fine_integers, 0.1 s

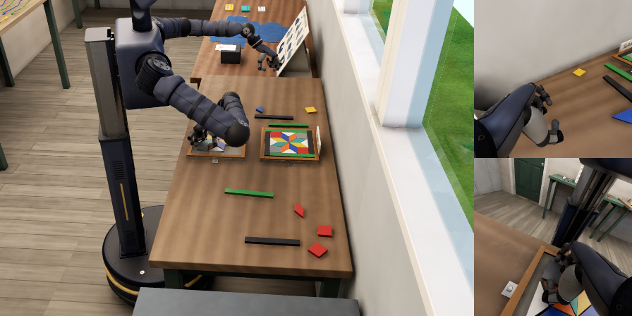R 230 -136 21, -12 -32 -94, -96 27 3, 24, tips 17 20 107, 16 73 108, 6 45 67, -10 42 59, -22 41 53. L 621 301 113, -5 -33 -94, -97 26 -4, 19, tips 17 -23 106, 17 -70 108, 6 -44 74, -10 -40 66, -22 -39 59. Base. Camera 44 -1705 1095, 17 80 -58, 98 -20 0
23038,-13590,2091,17228,-22518,2722,2436,1655,1962,10674,1645,7341,10754,637,4456,6657,-965,4203,5862,-2177,4087,5334,62073,30127,11287,17468,-22842,3476,1897,1663,-2296,10648,1734,-7006,10796,632,-4379,7400,-993,-4004,6597,-2162,-3927,5940,0,0,0

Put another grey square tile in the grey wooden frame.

23067,-13593,1815,17230,-22565,2803,2063,1650,2164,10585,1677,7036,10643,639,4459,6665,-968,4206,5859,-2089,4086,5321,62068,30130,11297,17468,-22842,3477,1959,1652,-2291,10651,1736,-7012,10792,635,-4376,7353,-996,-3998,6600,-2131,-3858,5879,-1,-1,0
